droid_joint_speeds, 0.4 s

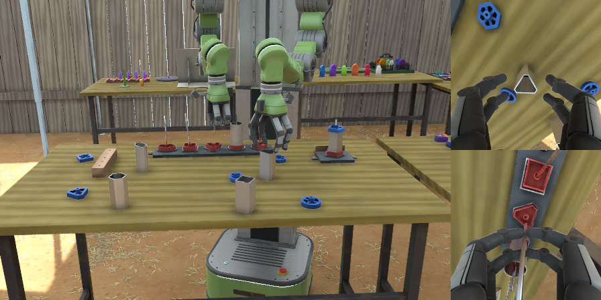R joints -23 -45 75 79 127 142 -67, 351 -75 92, -2 3 -100, -82 -57 0, 1, tips 18 -9 131, 18 8 131, -18 6 130, -18 -7 130. L joints -6 3 53 54 55 -141 -62, 548 144 105, 0 0 -100, 55 84 0, 64, tips 19 40 146, 18 -40 147, -18 -40 146, -18 40 147. Torso joints 776. Base. Camera 1731 385 478, -91 -29 -31, -30 95 -2

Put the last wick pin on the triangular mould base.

[0.00, 0.00, -0.02, 0.01, 0.01, -0.02, 0.01, 1.00, 0.000, 0.000, 0.000, 0.000, 0.000, 0.000, 0.000, 0.000, 0.000, 0.000, 0.000, 0.000, 0.00, 0.00, -0.01, -0.01, 0.00, 0.01, 0.01, 0.49, 0.000, 0.000, 0.000, 0.000, 0.000, 0.000, 0.000, 0.000, 0.000, 0.000, 0.000, 0.000, 0.000, 0.000, 0.000, 0.000]
